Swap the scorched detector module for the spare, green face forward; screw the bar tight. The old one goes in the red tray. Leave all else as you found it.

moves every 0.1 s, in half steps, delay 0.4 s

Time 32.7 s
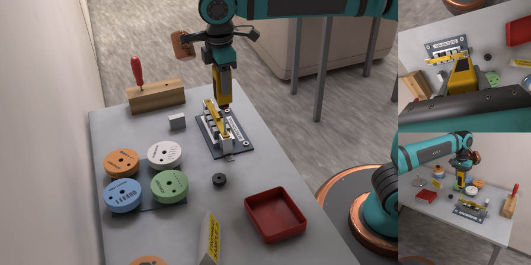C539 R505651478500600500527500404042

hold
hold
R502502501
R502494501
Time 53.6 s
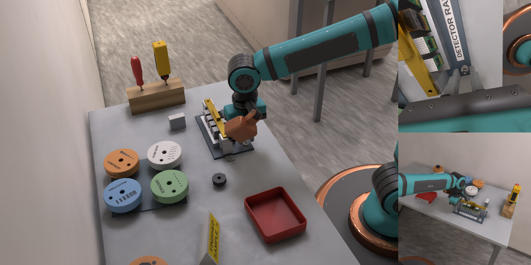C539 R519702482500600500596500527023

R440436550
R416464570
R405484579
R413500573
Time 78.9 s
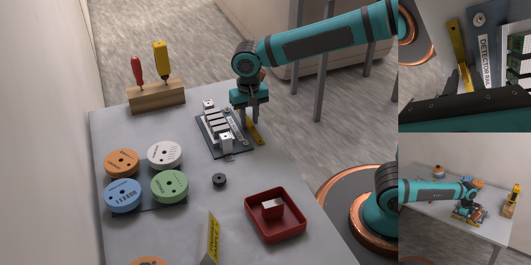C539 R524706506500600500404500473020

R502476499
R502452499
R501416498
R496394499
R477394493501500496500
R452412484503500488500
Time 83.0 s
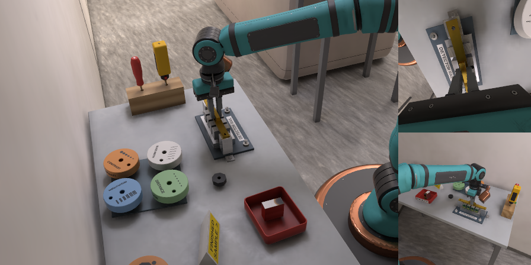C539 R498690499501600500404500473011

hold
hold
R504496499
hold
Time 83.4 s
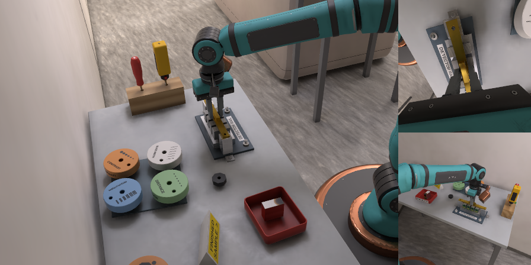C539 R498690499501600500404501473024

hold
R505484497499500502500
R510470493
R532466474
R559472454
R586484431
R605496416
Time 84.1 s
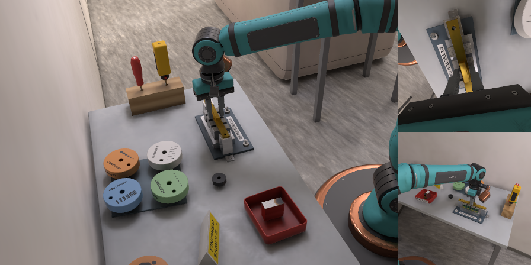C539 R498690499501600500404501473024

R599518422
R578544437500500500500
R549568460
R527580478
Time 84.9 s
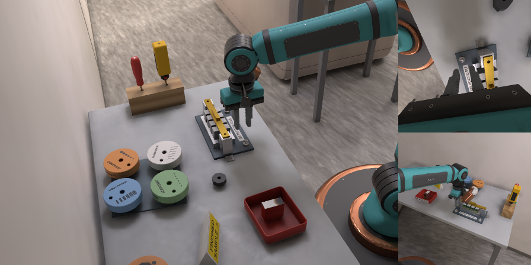C539 R518691483500600500404500473024

hold
hold
hold
hold
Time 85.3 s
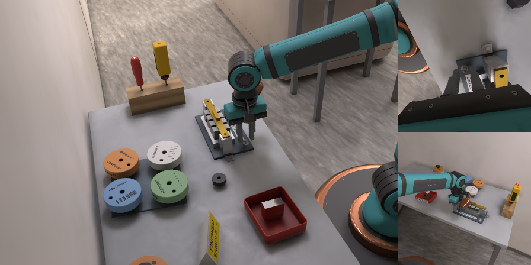C539 R519701482500600500404500473024

hold
R502476501
R500450500
R496414499
R489394495
R462402487
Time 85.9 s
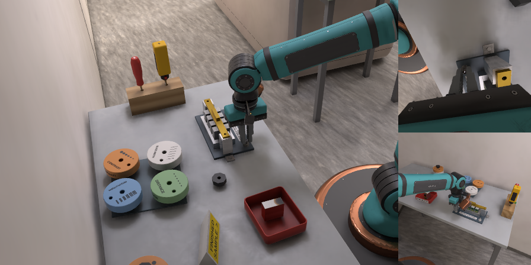C539 R520702482500600500404500473009

R435426480
R421460478
R425486479
R448506486
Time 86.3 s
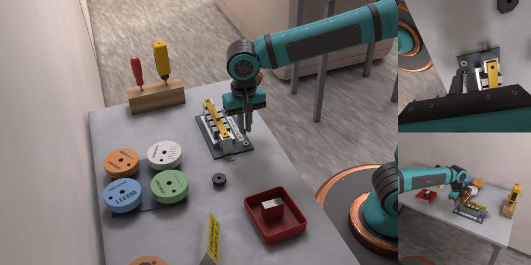C539 R518688481500600500404500473009

R472518490
R489522495
R499520498
R500514500
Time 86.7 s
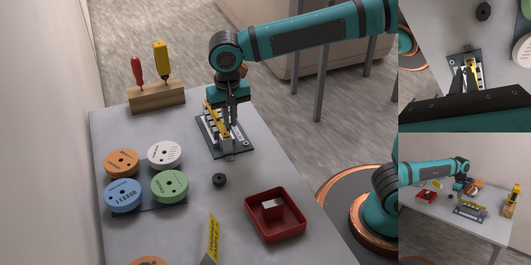C539 R506684478501600500404501473009

hold
hold
hold
hold
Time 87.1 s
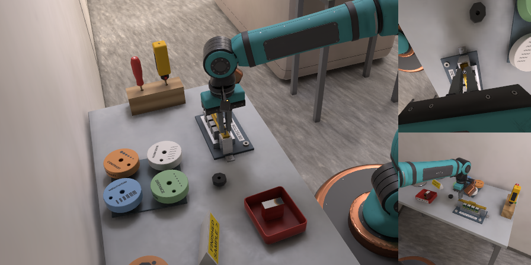C539 R504687477500600500404500473009

R504502499
R504506499
R504510499
R502508499
R502506499
R502502501500500500514
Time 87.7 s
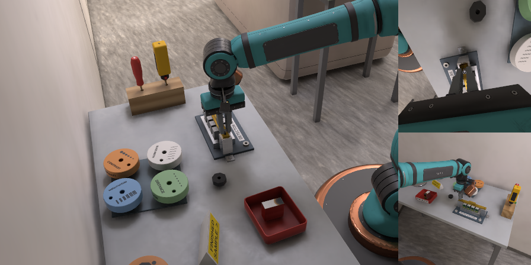C539 R504688478500600500404500473009

hold
hold
hold
hold
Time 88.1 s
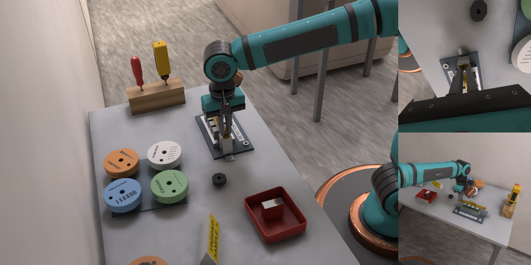C539 R504690478501600500404500473009

hold
R502494499
R502482501
R502468507
R505466528
R507474556
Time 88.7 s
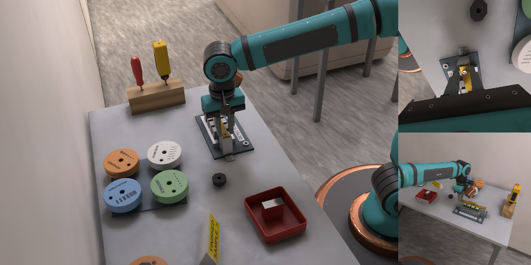C539 R504690478501600500404500473023

R509486592
R511494624
R512496647
R513498658
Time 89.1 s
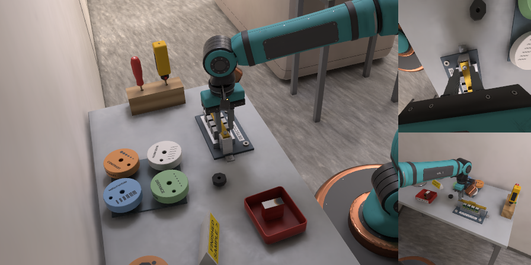C539 R505686480501600500404500473023

R513502658
R513510648
R512530616
R509552582
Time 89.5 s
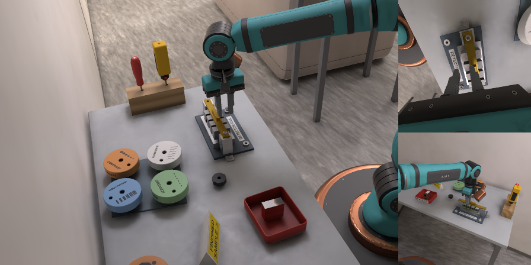C539 R506685498500600499404500473023

R505570545
R504578522
R504568507
R503550503
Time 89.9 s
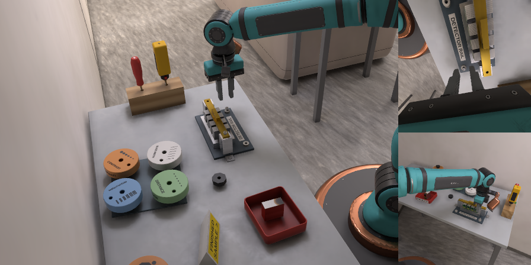C539 R507688520501600499404500473023

R504530501
R502514501501500502476
hold
hold
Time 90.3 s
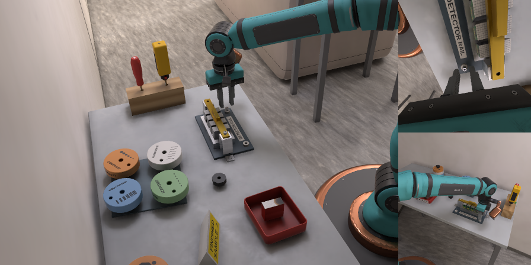C539 R507700524501600500404501473023

R502498499500500500500
hold
hold
hold
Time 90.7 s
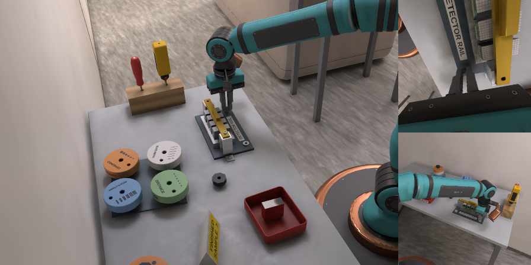C539 R507702524500600500404500473009

R502474501
R502450501
R498414499
R489394495
R462400487
R435426480
R423460479
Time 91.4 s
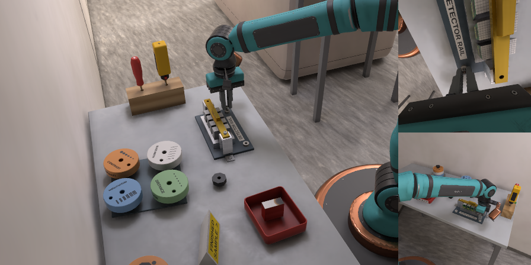C539 R507700524500600500404500473009

R427488480
R450506486
R472516490
R489520495
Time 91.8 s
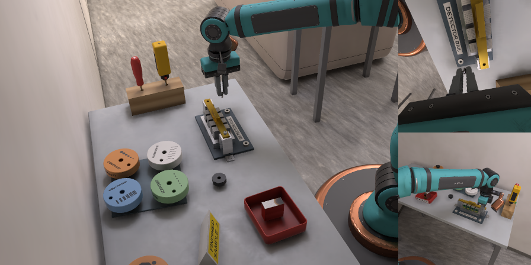C539 R501685522500600500404500473009

R499520498
hold
hold
hold
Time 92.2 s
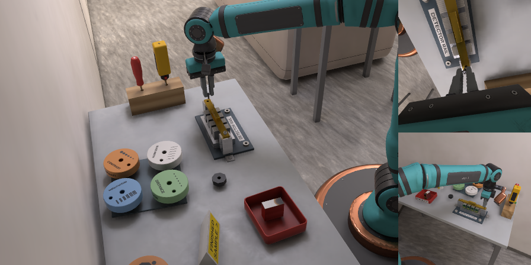C539 R493686520500600500404500473009

hold
R502502501
R502506501
R502510501
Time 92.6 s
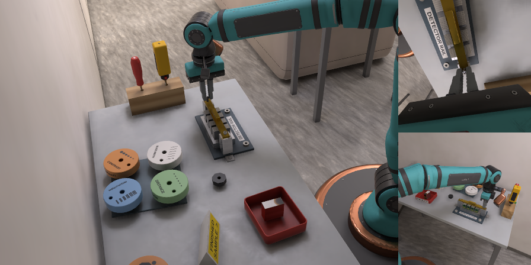C539 R493688520500600500404500473009

R502510501
hold
R502504501500500500514
hold
hold
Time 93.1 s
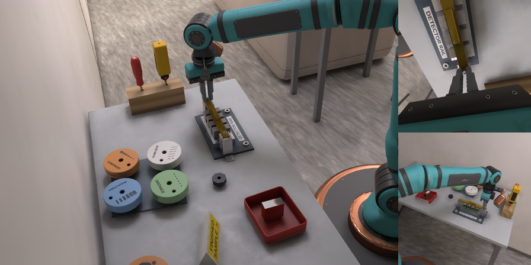C539 R492689520500600500404500473009

hold
hold
hold
R502494499
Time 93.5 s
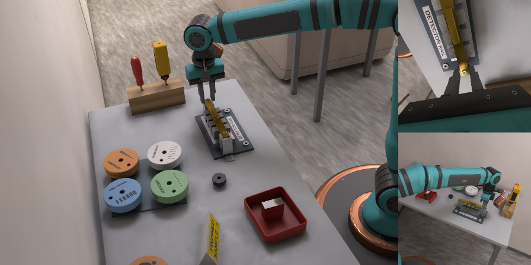C539 R492690520501600500404500473023

R502472499
R502444501500502500505
R497402510500512500500
R489370524499528502509
R477352548500560500500
R466348570500590500509
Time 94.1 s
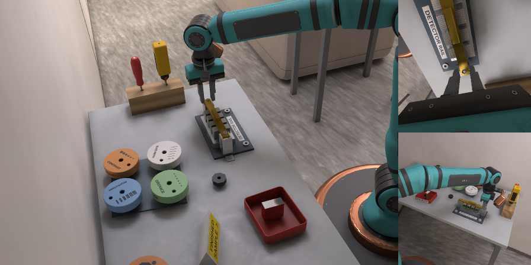C539 R492689520500600500404500473023

R451358586500612500500
R438370593500624500509
R419392589500628500500
R402414582502630499508
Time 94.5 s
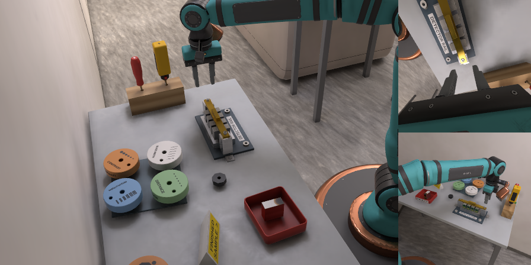C539 R491673523500600500401500485037

R387444573502626499500
R379468561500618500500
R393488548500596500500
R416498533500570500500
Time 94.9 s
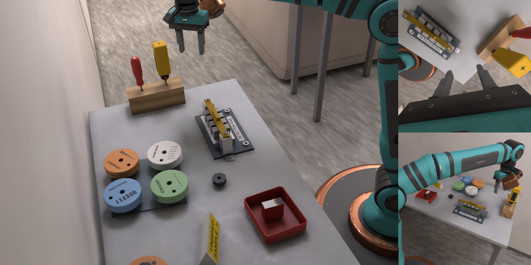C539 R482652536500600500411500545055

R449500517500542500500
R476500508499522502503
hold
hold
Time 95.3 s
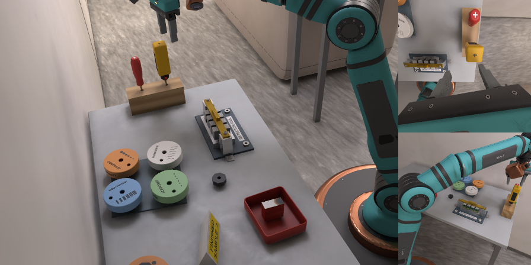C539 R464645547500600500455500589063

R500498500500500500500
hold
hold
hold
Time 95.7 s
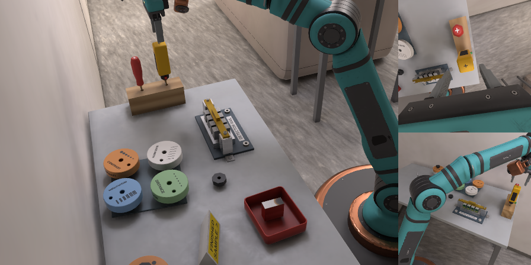C539 R457645549500600500473500596066

R504496499
hold
hold
R502516501
